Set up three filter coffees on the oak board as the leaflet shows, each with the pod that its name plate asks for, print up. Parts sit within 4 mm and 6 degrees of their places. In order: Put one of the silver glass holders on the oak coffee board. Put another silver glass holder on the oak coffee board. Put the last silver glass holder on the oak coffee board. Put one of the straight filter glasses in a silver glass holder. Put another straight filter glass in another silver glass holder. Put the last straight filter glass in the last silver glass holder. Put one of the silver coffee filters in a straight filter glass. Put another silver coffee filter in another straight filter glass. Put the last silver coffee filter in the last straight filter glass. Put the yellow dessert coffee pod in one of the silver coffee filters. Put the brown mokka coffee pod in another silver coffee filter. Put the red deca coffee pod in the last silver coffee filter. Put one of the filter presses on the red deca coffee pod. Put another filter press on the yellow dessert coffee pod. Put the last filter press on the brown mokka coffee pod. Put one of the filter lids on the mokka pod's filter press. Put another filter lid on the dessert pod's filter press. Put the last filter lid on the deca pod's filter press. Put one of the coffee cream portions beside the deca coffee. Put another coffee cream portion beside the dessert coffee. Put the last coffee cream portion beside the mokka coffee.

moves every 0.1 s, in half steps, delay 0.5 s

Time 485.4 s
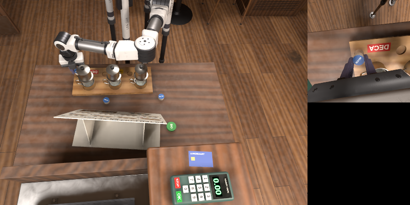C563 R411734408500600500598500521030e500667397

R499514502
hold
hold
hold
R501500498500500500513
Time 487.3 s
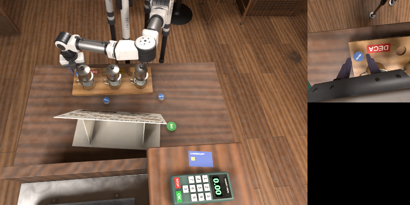C563 R412732409500600500598500522043e501666397

R556438449501486498500e551472504
R566462436501486498500e560486500
R573484429500486500500e565496498
R578508427500486500500e571508497
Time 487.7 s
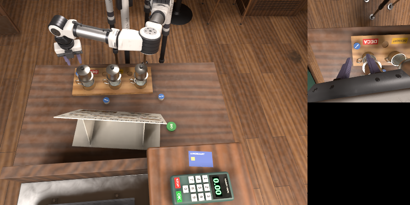C563 R414709406500600500596500529043e504654398

R578526427500486500500e568518497
R572542430500486500500e561524498
R562556439500488500500e552528497
R551570451498488499500
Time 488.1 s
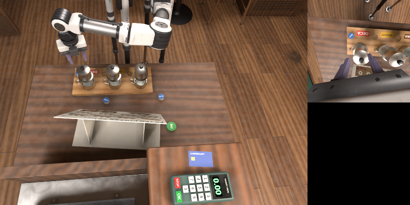C563 R426695395500600500593500538052e515648399

R543584460498488499500
R534600469500490500500
R522608478500490500500e519552495
R511598488e507544495
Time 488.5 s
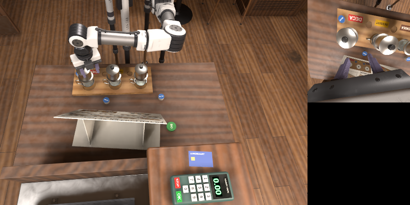C563 R442699380500600500588500547052e529651399

R506574494500496500500e502530497
R501544498e499522497
R500518500e497508498
R500504500
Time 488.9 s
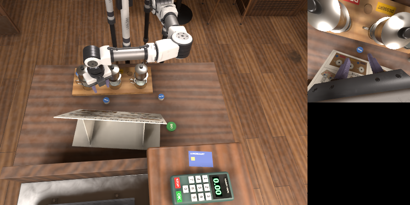C563 R452719371500600500584500555052e538663397

hold
hold
R500512500
R499524502
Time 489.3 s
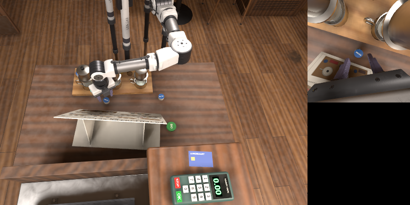C563 R452733370500600500582500557052e539668397

R499536502
R500540500500500500488
R500534500
R500524500
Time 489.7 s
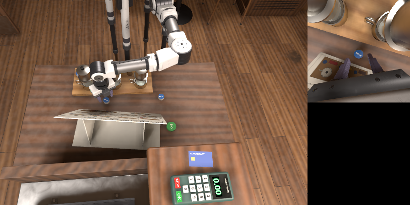C563 R453733370500600500582500557052e539669397

hold
R500504500
hold
R500500500500500500484
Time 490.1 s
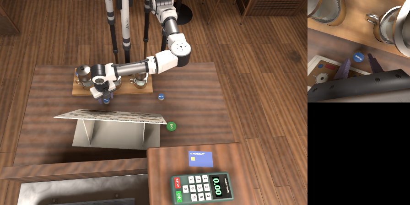C563 R453740370500600500582500557052e539672396

hold
hold
hold
hold
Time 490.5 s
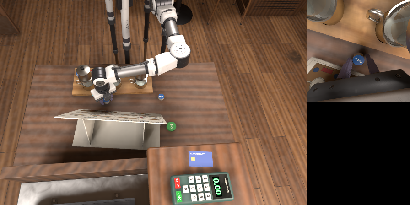C563 R452743370500600500582500557040e539674396

hold
R500476500
R499446502500502500500e499466502
R500412504500506500500e498448503
R500392509500510500500e497444505
R497380517500514500500e498440508
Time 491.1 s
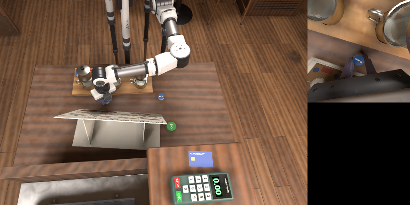C563 R452743370500600500582500557030e539674396

R497378526501514498500
R495388536501514498500
R494406547500514500500
R492432560500514500500e499462511
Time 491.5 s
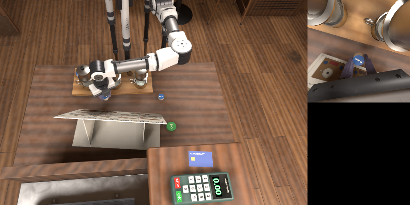C563 R452727371500600500584500554030e539665397

R489456572501514498500e498470508
R488484583501514498500e495484504
R486508589500514500500e497496501
R487534584502514501500e498510496
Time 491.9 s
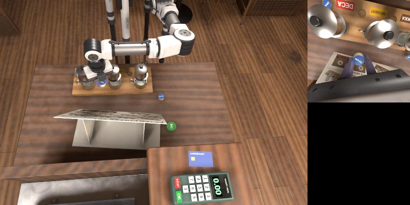C563 R451705377500600500589500546030e539656399

R486556577502514501500e491518492
R490580563500514500500
R493598549500512500500
R496608532502512501500
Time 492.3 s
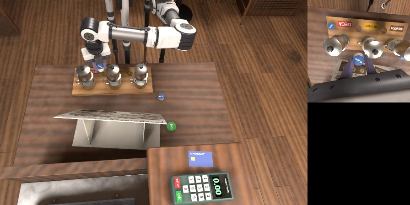C563 R449698392501600499593500537030e538650400

R496608519502510501500e495552488
R498590508500506500500e493540492
R499562502e498528495
R500532500500502500500e499518497
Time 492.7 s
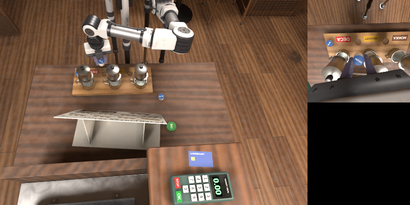C563 R447714408500600499597500526030e536656398

Re500502500
hold
hold
R499512502
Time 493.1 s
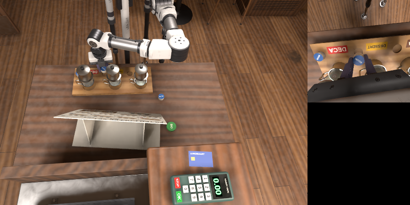C563 R446731411500600500598500521030e535664397

R498524503
R498528503
R500522500
R500514500
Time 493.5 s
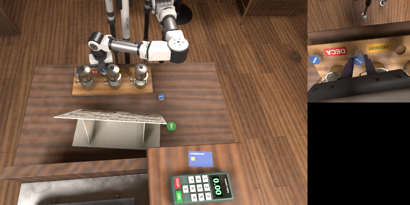C563 R446734411500600500598500520030e535665396

hold
R500500500
hold
R500500500500500500513
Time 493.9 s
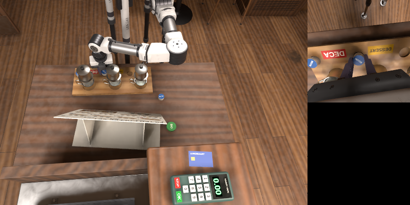C563 R446738412500600500598500520030e534668396

hold
hold
hold
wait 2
R500494500
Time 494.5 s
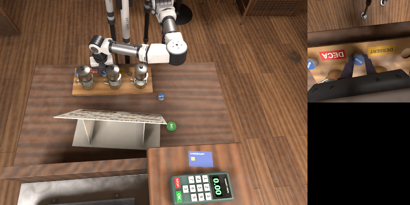C563 R446740412500600500598500521030e534669396

R500472500
R501446498
R504412498e509454508
R506386497e512440511
R513374494e514438515
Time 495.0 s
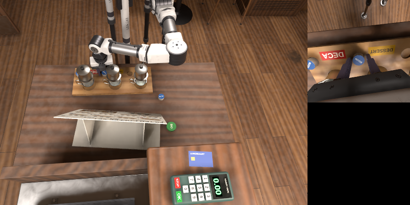C563 R446740412500600500598500521043e534669396

R521376487e522446517
R532392477e530454519
R538410469500500500509
R548436460
